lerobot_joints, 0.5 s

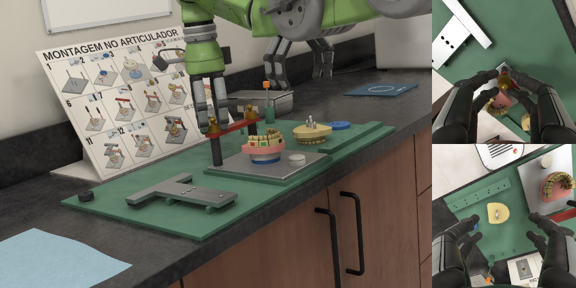R joints -11 -21 86 50 115 154 55, 475 -121 147, 0 0 -100, 33 94 0, 84, tips 18 -50 147, 18 50 147, -18 50 147, -18 -50 147. L joints -14 -3 72 37 129 136 -77, 532 87 104, -1 0 -100, 77 -64 0, 17, tips 19 17 147, 18 -17 147, -18 -16 147, -18 17 146. Torso joints 812. Base. Camera -194 808 327, 69 -68 -25, -72 -68 -13
{"right_j1.pos": -11.0, "right_j2.pos": -20.7, "right_j3.pos": 85.7, "right_j4.pos": 50.2, "right_j5.pos": 114.7, "right_j6.pos": 154.2, "right_j7.pos": 55.2, "right_grip.pos": 67, "right_thumb_x.pos": 18.3, "right_thumb_y.pos": -50.1, "right_thumb_z.pos": 146.6, "right_index_x.pos": 18.4, "right_index_y.pos": 50.0, "right_index_z.pos": 146.8, "right_middle_x.pos": -18.4, "right_middle_y.pos": 49.8, "right_middle_z.pos": 146.6, "right_ring_x.pos": -18.4, "right_ring_y.pos": -50.1, "right_ring_z.pos": 146.7, "left_j1.pos": -13.7, "left_j2.pos": -3.0, "left_j3.pos": 72.4, "left_j4.pos": 37.0, "left_j5.pos": 129.3, "left_j6.pos": 135.6, "left_j7.pos": -76.5, "left_grip.pos": 14, "left_thumb_x.pos": 18.7, "left_thumb_y.pos": 16.8, "left_thumb_z.pos": 146.7, "left_index_x.pos": 18.4, "left_index_y.pos": -16.7, "left_index_z.pos": 146.6, "left_middle_x.pos": -18.4, "left_middle_y.pos": -16.1, "left_middle_z.pos": 146.7, "left_ring_x.pos": -18.4, "left_ring_y.pos": 16.6, "left_ring_z.pos": 146.3, "t1.pos": 812.0, "forward.pos": 0.0, "left.pos": 0.0, "turn_left.pos": 0.0}

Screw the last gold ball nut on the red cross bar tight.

{"right_j1.pos": -11.0, "right_j2.pos": -20.7, "right_j3.pos": 85.7, "right_j4.pos": 50.2, "right_j5.pos": 114.7, "right_j6.pos": 154.2, "right_j7.pos": 55.2, "right_grip.pos": 67, "right_thumb_x.pos": 18.3, "right_thumb_y.pos": -50.3, "right_thumb_z.pos": 146.5, "right_index_x.pos": 18.4, "right_index_y.pos": 50.3, "right_index_z.pos": 146.7, "right_middle_x.pos": -18.4, "right_middle_y.pos": 50.2, "right_middle_z.pos": 146.6, "right_ring_x.pos": -18.4, "right_ring_y.pos": -50.4, "right_ring_z.pos": 146.7, "left_j1.pos": -13.7, "left_j2.pos": 0.5, "left_j3.pos": 61.2, "left_j4.pos": 48.9, "left_j5.pos": 123.1, "left_j6.pos": 143.9, "left_j7.pos": -18.2, "left_grip.pos": 14, "left_thumb_x.pos": 18.4, "left_thumb_y.pos": 16.6, "left_thumb_z.pos": 146.5, "left_index_x.pos": 18.4, "left_index_y.pos": -16.5, "left_index_z.pos": 146.6, "left_middle_x.pos": -18.4, "left_middle_y.pos": -16.2, "left_middle_z.pos": 146.5, "left_ring_x.pos": -18.4, "left_ring_y.pos": 16.7, "left_ring_z.pos": 146.3, "t1.pos": 812.0, "forward.pos": 0.0, "left.pos": 0.0, "turn_left.pos": 0.0}
